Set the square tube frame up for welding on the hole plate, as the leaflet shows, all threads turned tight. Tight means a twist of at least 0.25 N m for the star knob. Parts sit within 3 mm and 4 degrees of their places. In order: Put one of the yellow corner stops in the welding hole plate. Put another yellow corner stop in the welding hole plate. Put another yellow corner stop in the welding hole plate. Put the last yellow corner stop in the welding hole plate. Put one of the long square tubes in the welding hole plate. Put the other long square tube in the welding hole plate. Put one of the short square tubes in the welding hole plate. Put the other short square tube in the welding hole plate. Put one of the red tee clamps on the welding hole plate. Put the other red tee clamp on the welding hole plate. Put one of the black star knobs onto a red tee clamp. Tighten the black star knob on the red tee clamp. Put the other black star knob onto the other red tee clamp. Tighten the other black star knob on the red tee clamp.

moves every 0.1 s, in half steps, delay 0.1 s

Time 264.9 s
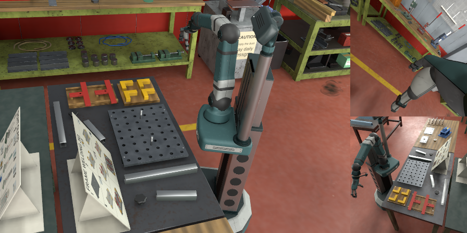C538 R537748745499600500469500595096t515488623i521606624m504606625e578677637

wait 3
R500502500e499492503
Re498484504
Re499480506
Re499480506
Re497476507
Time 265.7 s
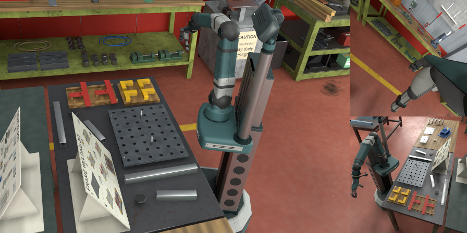C538 R537748745499600500469500595096t515488623i521606624m504606625e577673638

Re497472507
Re497468509
Re495466511
Re496464512
R500502500e496462515
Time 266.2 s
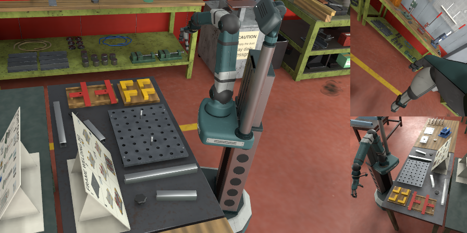C538 R537748745499600500469500595096t515488623i521606624m504606625e577665641

Re494460516
Re494460516
Re494462519
Re494462519
Re494462519
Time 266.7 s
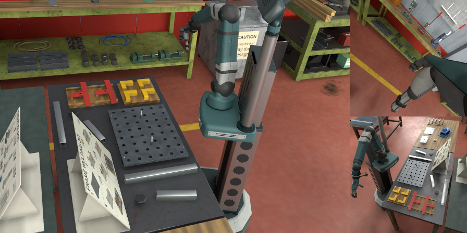C538 R537748745499600500469500595096t515488623i521606624m504606625e575654646

Re492464520
Re492464520
Re493464522
Re491464523
Re493464525
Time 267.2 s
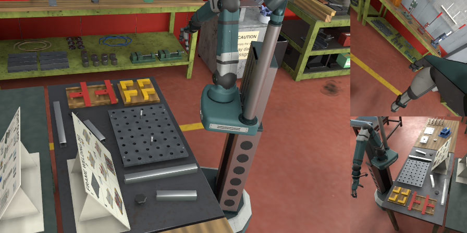C538 R537748745499600500469500595096t515488623i521606624m504606625e573645651

Re493466525
R500500500e493468525
R500498500e491468523
Re491468526
Re493474522
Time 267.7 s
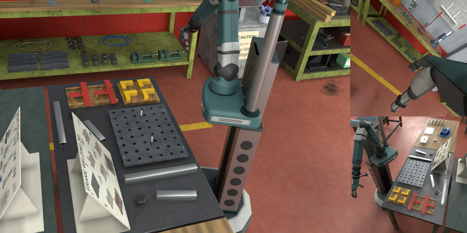C538 R537748745499600500469500595096t515488623i521606624m504606625e571636658

Re494480519
Re495484513
R500498500
Re497490507
hold
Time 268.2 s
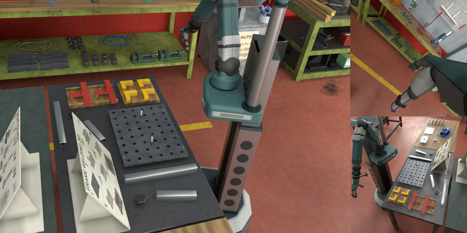C538 R537748745499600500469500595096t515488623i521606624m504606625e570632661

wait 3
R500498500
hold
Ri501500500m501500500
Ri502500500m502500500
hold
hold
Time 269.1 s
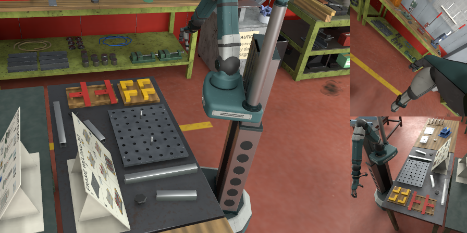C538 R537748745499600500469500595096t515488623i523606624m506606625e569632662

hold
Ri501500500
hold
R496502498501502502500t500506501i500491501m500493500
R486508490505508511500t500511501i500485501m500488500
R469518480511516524500t500513501i500486501m500488500
R447534466518524541500t500513500i500489500m500488500
R435544455520526554500t500512500i500489500m501488500
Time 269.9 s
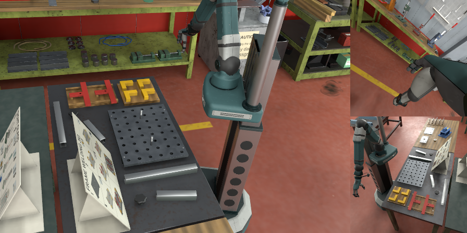C538 R530752742483598508480488597075t515502624i524589626m506593625e567633663

R439542454517524556500t500512500i500489500m501488500
R451534461512518550500t500512500i500490500m500488500
R466524472508510536500t500504500i500495500m500495500
R479514483505504521500t500503500i500497500m500495500
R489506491501502509500t500503500m500497500
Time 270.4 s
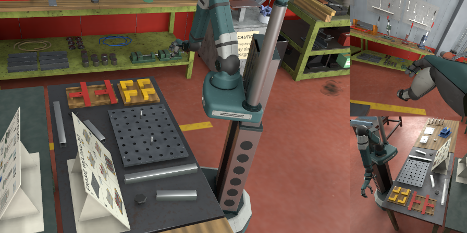C538 R518759734451584523501474597049t515514624i524577626m507579625e559640672

R495502496t500504499i500497499m500497499
Rt500502500i500499500m500499500
Rt500505500i500497500m500497500
Rt500500501i500501500m500500501 B500500502
B502500511
Rt500498500m500501500 B504500528
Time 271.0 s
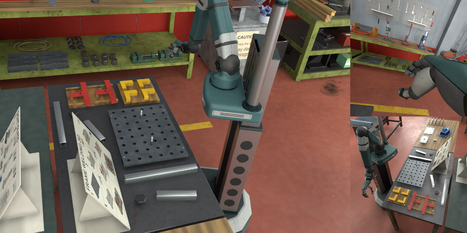C538 R517759733450583522501475597041t515519625i524575625m507575626e557640671

R497500499500500500500 B507500546
B509500559
R499500498 B510501565
B510501566
B509501560
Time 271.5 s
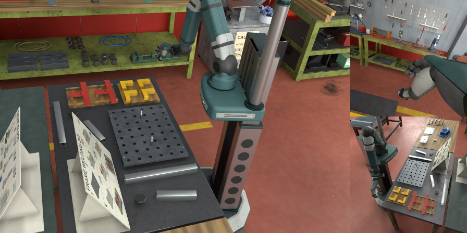C538 R494759716446583512482475595044t515517624i524576625m507576625e545640662

B507500547
B505500530
R501500502 B502500513
R501500502
hold
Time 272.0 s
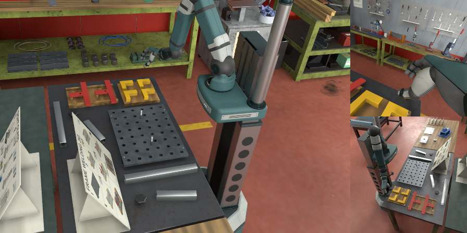C538 R481760703445583506471475592044t515517624i524576625m507576625e539640657

hold
hold
R499518498495500496500
R501540497489500491500
R498568494483500482500
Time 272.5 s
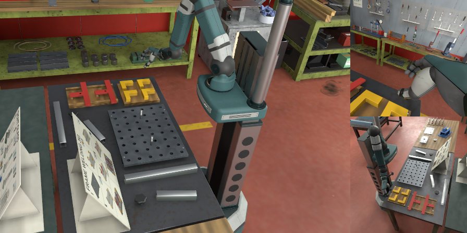C538 R481762703447585504471477593044t515517624i524576625m507576625e538642659

R497584492479500480500
R498588494478500479500
R499582496482500481500
R501566497489500488500
R501548497495500496500
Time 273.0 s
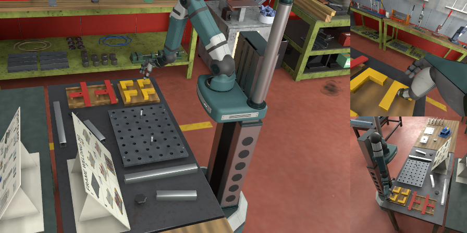C538 R481783701461592488468499595044t515517624i524576625m507576625e529653666

R499532498
R496520498
R497510499
hold
hold
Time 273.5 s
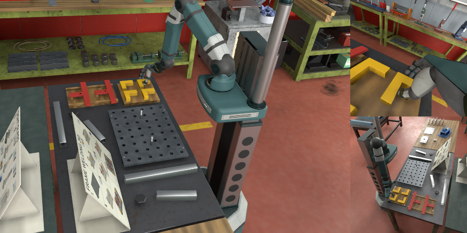C538 R481790700462592487468500595044t515517624i524576625m507576625e526657668

hold
Rt500506500i500496500m500495500
hold
Ri500496500m500495500
Rt500505500i500496500m500495500
Rt500504500i500496500m500495500
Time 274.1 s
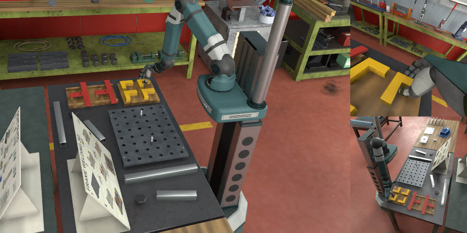C538 R481790700462592487468500595033t515523624i524571625m506570625e526657668

Rt500504500i500496500m500495500
Rt500504500i500496500m500495500
Rt500505500i500496500m500495500
Rt500505500i500496500m500499500
Rt499500500i500496500
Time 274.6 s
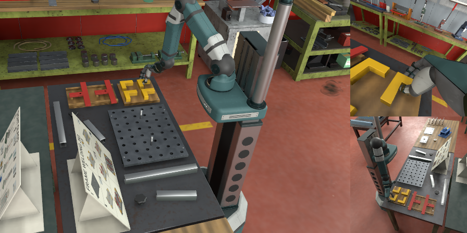C538 R481790700462592487468500595022t515529625i524565625m507565626e526657668

Rt500501499i500501500m500498499
Rt501512496i499496498m500492497
Rt502523492i499491497m499487495
Rt503528490i498486496m499485494
Rt503527490
Ri498488496
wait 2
R502488499
R500474500
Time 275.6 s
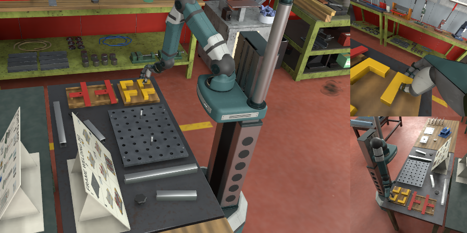C538 R481789700462592487468500595018t515531624i523564625m507564625e526656668

R497458502
R492448503
R478438508500498500500
R460436513498498501500
R441428516499496503500
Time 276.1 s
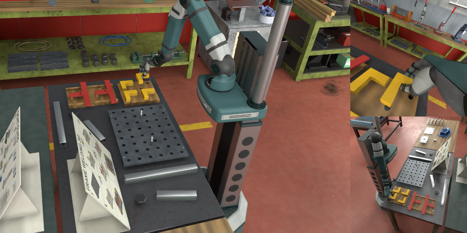C538 R476777702462591487467500595018t515530624i523564625m507564625e532647662

R430422519499496503500
R435428518498496504500
R446440513
R462458509
R479474505
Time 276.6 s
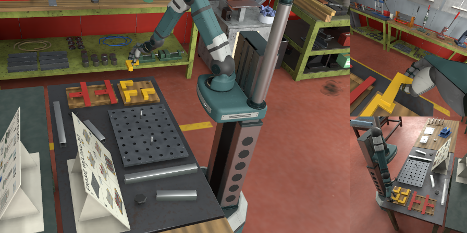C538 R462761707460591485465500594018t515530624i523564625m507564625e534643656

R490488500
R496494498
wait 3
R501496497500500500500
hold
hold
R501496497
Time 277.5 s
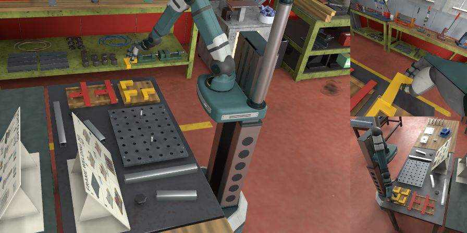C538 R460760706460590485465500594018t515530624i523564625m507564625e534642656

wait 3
B500500503
B500500511
B500500522
B500500533
R498496497 B500500544
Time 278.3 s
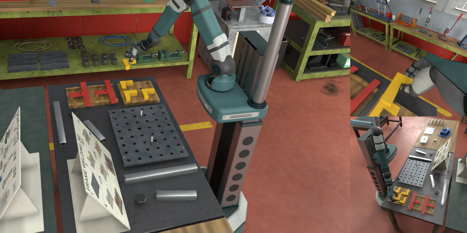C538 R457760701461590483461500592018t515530624i523564625m507564625e533642653

B500500554
B500500562
R501496497500500500500 B500500569
B500500574
B500500578
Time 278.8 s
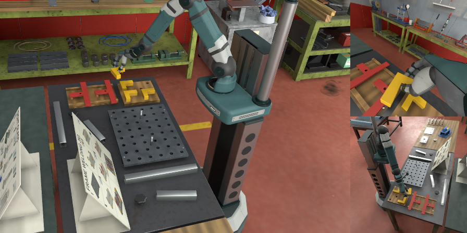C538 R444760670465590475442500581018t515530624i523564625m507564625e528642639

R501496497 B500500580
B500500582
B500500580
B500500578
B500500573
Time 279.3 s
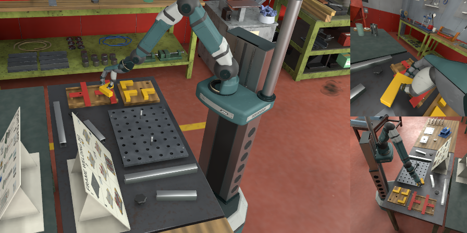C538 R437760626474590466421500561018t515530624i523563625m507564625e527642620

B500500567
B500500559
B500500550
R502496499t505528489 B500500540
B500500529
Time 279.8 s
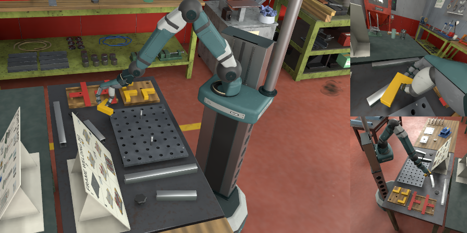C538 R441760593482590461409500542018t515530624i523563625m507564625e529642608

R500494500 B500500518
R500496500 B499500508
R501496502 B495500507
B488500515
B480499528
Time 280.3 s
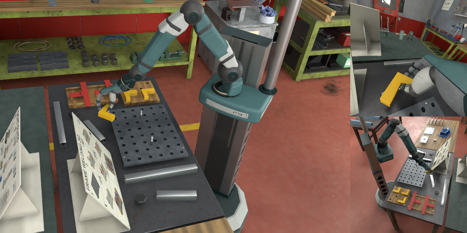C538 R443760586484591460407500537018t515530624i523564625m507564625e531642607

R503494498 B472499539
B465498548
B458498556
B452497565
R503496501 B448497571
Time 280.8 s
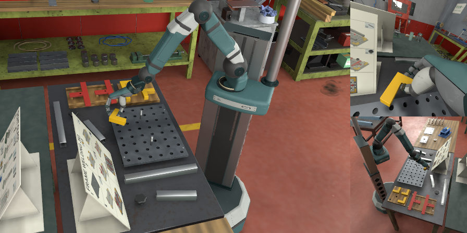C538 R459760578491590458402500520018t515530624i523564625m507564625e544642614

R503496498 B444496576
B442496579
B441495581
B441495581
B442496578
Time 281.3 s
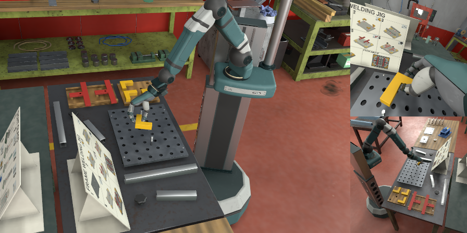C538 R490760570504590457400500491018t515530624i523564625m507563625e560642630

B444496574
B448496571
B452497565
B458497555
B464498548
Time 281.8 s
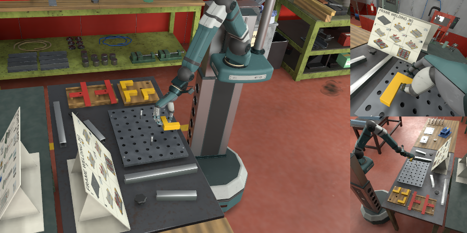C538 R517760573514590460406500466018t515530624i523564625m507563625e569642647

R502496499 B472498538
R500496500 B480499526
B488499516
R499498498
hold
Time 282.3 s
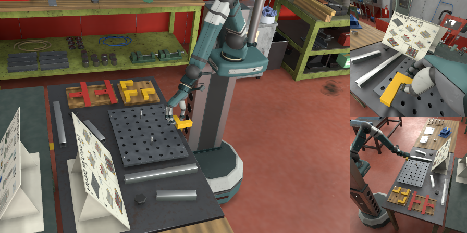C538 R527760576519590462410500456018t515530624i523564625m507563625e571642654

hold
hold
hold
hold
hold
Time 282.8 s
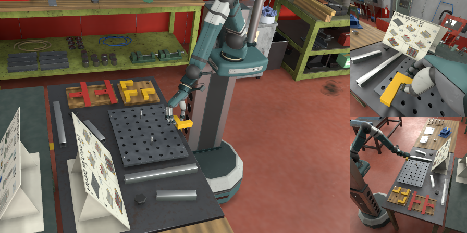C538 R527760575519590462410500456018t515530624i523564625m507563625e571642654

hold
hold
R486500490 B500500500
R466504475502502499500
R442510455502504499500
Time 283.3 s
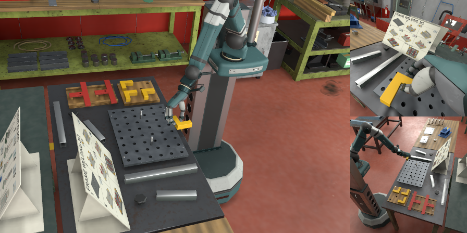C538 R524761573518591462410500457018t515530624i523564625m507563625e569644652

R424514443501506497500
R411516437502506499500
R404516438502506499500
R399516441502508499500t503528489i499489497
R398516444502508499500
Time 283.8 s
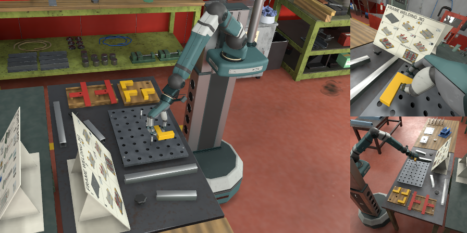C538 R501766557518591463408503462018t515530624i523564625m507563625e558660642

R401514447502506499500
R404514452500506500500
R416518463500506500500
R432526472499506498500
R452536480
